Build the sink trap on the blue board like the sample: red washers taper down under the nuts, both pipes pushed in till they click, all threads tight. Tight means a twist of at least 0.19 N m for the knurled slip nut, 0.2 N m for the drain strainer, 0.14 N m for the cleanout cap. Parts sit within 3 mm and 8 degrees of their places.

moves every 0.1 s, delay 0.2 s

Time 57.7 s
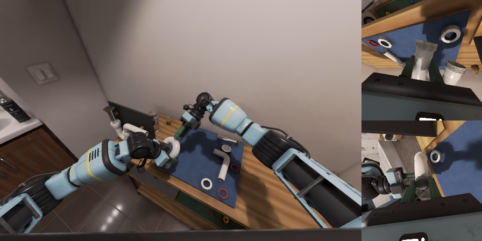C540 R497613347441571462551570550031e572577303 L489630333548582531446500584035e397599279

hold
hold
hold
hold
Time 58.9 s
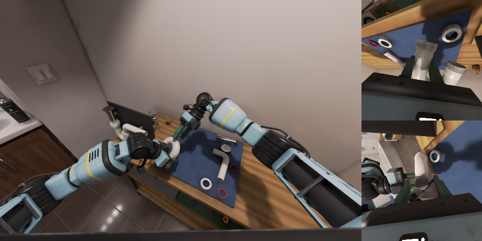C540 R497613347440571462551570550058e571577303 L489630333548582531447500585035e397599279

R520486505505500499500 L502500500513514504500
R522493498508501498500 L504501500521522507500
R523500491511501497500 L505501500527527510500
R525507484512501497500 L506501500530530513500
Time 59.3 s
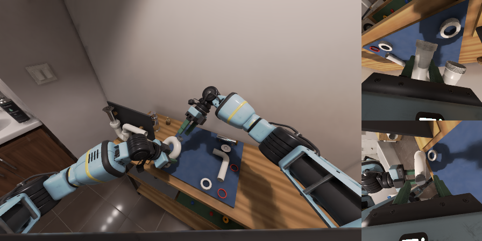C540 R504607349441573466552567553058e576574303 L490631333549580534459487590035e396599279

R526511480512501497500 L507502499531530515500
R527514476512501497500 L508501499531529516500
R527516473512501496500 L508501500532528517500
R527519470511501496500 L509501500532528518500
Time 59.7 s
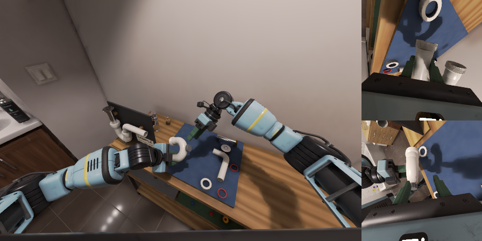C540 R515610342444581481556553563058e594578297 L493631333552572546507443582035e393596280

R527521469511500496500 L510501500532527519500
R528523467511500496500 L511500501532525520500
R527523467511501495500 L512500501532523521500
R526524466511501495500 L511499502532522522500
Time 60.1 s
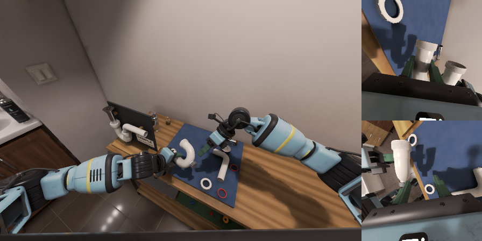C540 R527619329450586497560537571058e612581284 L497632333554563556553423535035e393593282

R526525466511500495500 L511498503532522523500
R525525467511500495500 L512497504532520524500
R522524469511500495500 L512496505531518524500
R519522472510500495500 L510496505528516523500
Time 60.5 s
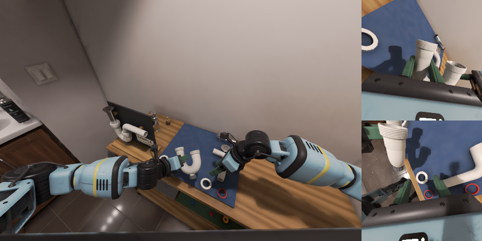C540 R538629314457589512563520575058e626581268 L502631334555552565580444478035e396590286

R516519476508500496500 L509496505525513520500
R512516481506501497500 L508495504521510517500
R509513486505501497500 L506496504516507514500
R506508491504500498500 L503497503510505509500
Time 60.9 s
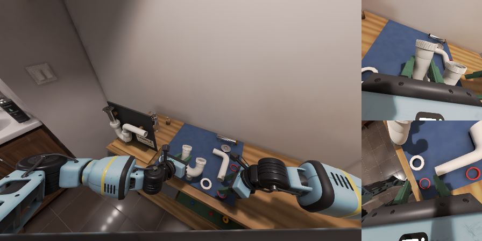C540 R546638302463589525564505577058e634580255 L506629336555542572582488444035e402586291

L501499501504502504500e503495504
R500501499
hold
hold
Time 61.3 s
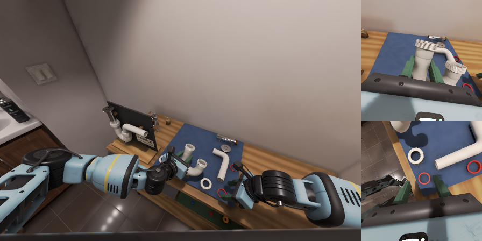C540 R548641299465589529564500577058e636580250 L507628337555539574579505439035e405584294

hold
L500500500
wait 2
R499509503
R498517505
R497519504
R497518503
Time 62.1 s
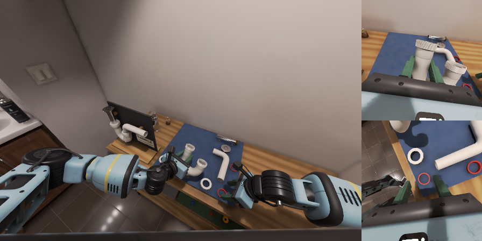C540 R548643300465589529564500577058e636581250 L507628337555539574579505439035e405583294

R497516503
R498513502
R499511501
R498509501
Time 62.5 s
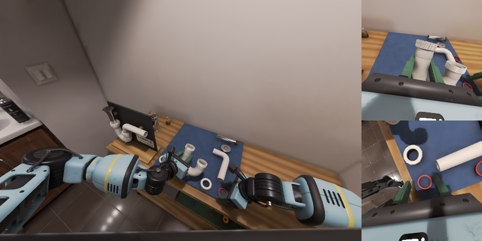C540 R546651301465589529564500577058e633585251 L507628337555539574579505439035e405583294

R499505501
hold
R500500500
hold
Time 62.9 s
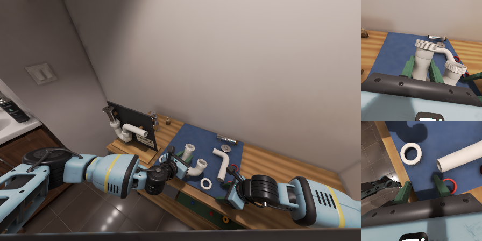C540 R546654302465589529564500577058e632587251 L507628337555539574579505439035e405583294

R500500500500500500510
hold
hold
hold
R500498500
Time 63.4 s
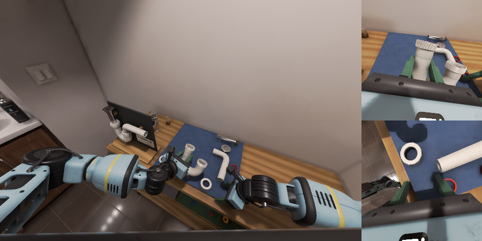C540 R546654302465589529564500577068e632587251 L507628337555539574579505439035e405583294

R500490500
R501481500500501499500
R507476502500506499500e506486501
R514475505499512500500
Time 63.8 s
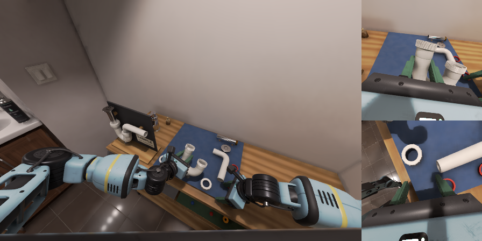C540 R546651302465589529564500577068e632587251 L507628337555539574579505439035e405583294

R523482508499517500500
R528491510500519500500
R526496511501517500500
R520498509501514500500
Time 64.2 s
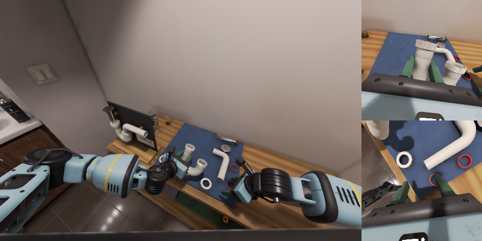C540 R552643304471589534576500565068e636581250 L508628338555539574579505439035e405583294

R511499506500508500500
R504500502500503500500
hold
hold
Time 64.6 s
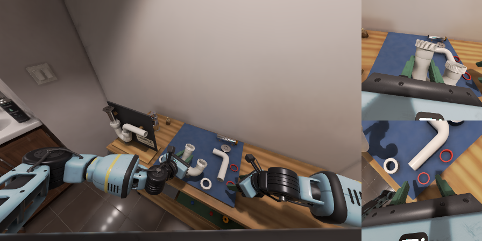C540 R561642308478589540587500549068e638578247 L507628338555539574579505439035e405583294

hold
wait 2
R499508502500500500495
R498516504
R498519505500500500495
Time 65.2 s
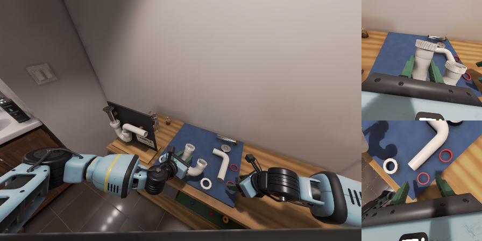C540 R561642308478589540587500548068e638578247 L507628338555539574579505439035e405583294

R498517505
R498515503
R498513502
R499511502
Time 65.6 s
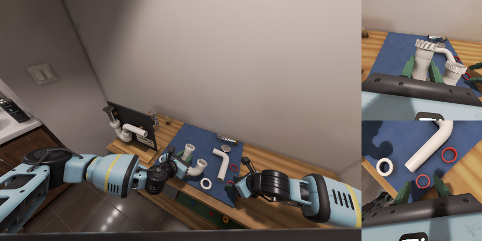C540 R560650310478589540587500548058e636582248 L507628338555539574579505439035e405583294

R500509503
hold
R499501500
hold
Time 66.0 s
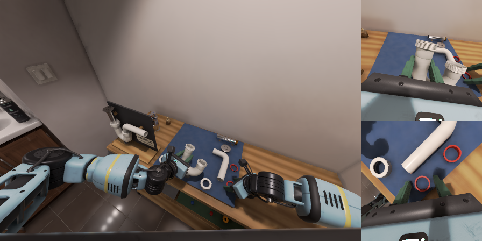C540 R559654311478589540587500548058e634585248 L507628338555539574579505439035e405583294

hold
R500500500500500500495
hold
R500500500500500500495
hold
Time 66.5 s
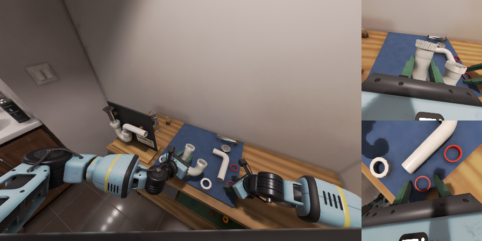C540 R559654311478589540587500548053e634585248 L507628338555539574579505439035e405583294

R500500500500500500495
hold
R500500500500500500495
hold
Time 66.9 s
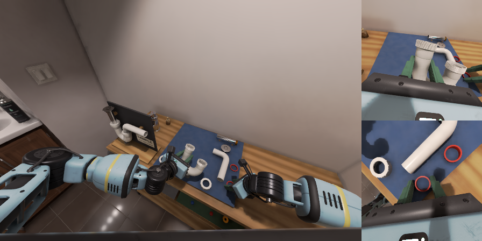C540 R559654311478589540587500548043e634585248 L507628338555539574579505439035e405583294

R500500500500500500495
hold
hold
hold
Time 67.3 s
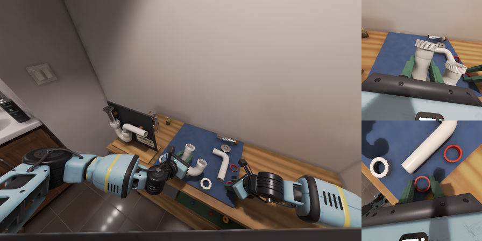C540 R559654311478589540587500548039e634585248 L507628338555539574579505439035e405583294

R500489500
R500478500499500501500
R497468500497499503500
R491463502495498506500e505482508
R481459506491496510500
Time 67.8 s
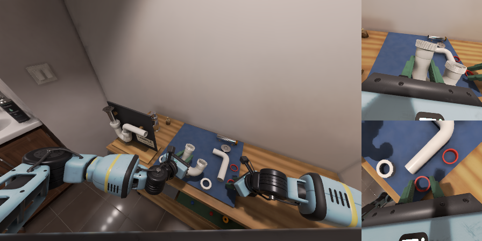C540 R559648311477589539587501548039e635583249 L507628338555539574579505439035e405583294

R471458510487495514500
R465459513486495515500
R464464513486495514500
R466469513487495513500
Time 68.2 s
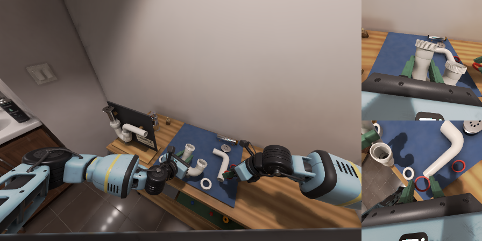C540 R550630314460588525583523551039e635578254 L507628337555539574579505439035e405583294

R470475512489496511500
R476480510491497509500
R482485508492497508500
R490492505
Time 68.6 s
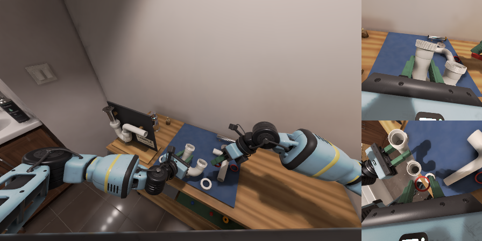C540 R536618319444583506573546550039e627580267 L507628337555539574579505439035e405583294

hold
R500500499500500500500
R500500499
hold
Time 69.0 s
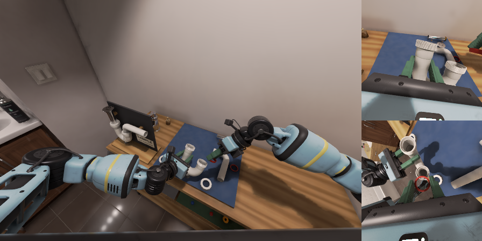C540 R532615321439579500569553549039e624581271 L508628337555539574579505439035e405583294

hold
hold
R495504504
R490508508
R488510509
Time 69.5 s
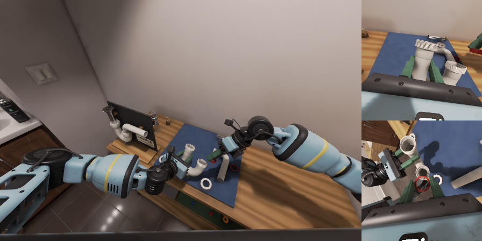C540 R532615321439579500569553549039e624581271 L507628337555539574579505439035e405583294

R489510508
R491511505
R492510502
R494509499499500500500
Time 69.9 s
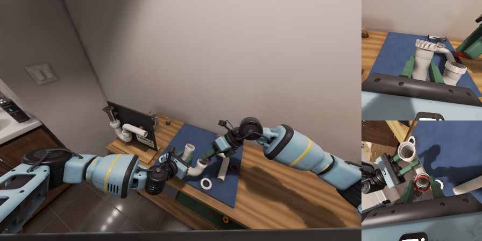C540 R527619325439579500569553549039e619584275 L507628337555539574579505439035e405583294

R496508497
R497506497
R498504498
hold
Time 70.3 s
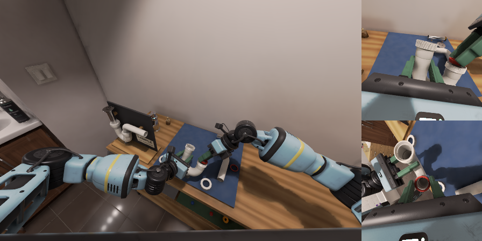C540 R525623324439580499569553549039e617586276 L508628337555539574579505439035e405583294

hold
hold
R500501499500500500533
hold
R500501500
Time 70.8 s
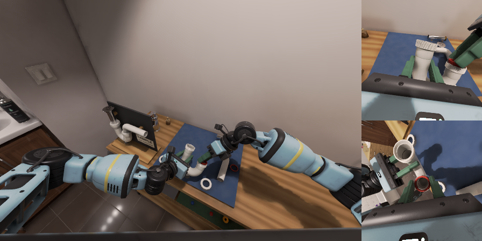C540 R524624324439580499569553549039e617587276 L507628337555539574579505439035e405583294

hold
hold
hold
R504495500
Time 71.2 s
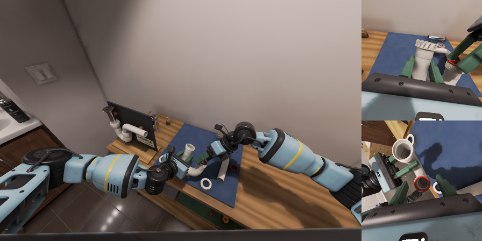C540 R524624324439580499569553549072e617587276 L508628337555539574579505439035e405583294

R511486500
R515483499502497497500 L500499501502500500500
R516488496506492491500 L499498503505501501500
R513501492508487485500 L497497507507501503500
